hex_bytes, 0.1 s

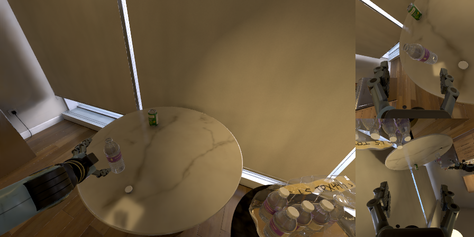R 484 292 136, -63 44 63, -77 -25 -59, 104. L -292 404 362, -11 54 83, 59 71 -38, 104. Head 25 33. Camera 1351, 0 55 84, 100 0 0

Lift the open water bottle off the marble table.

8008008008008008000027BD84F86C7E97D3615000800800
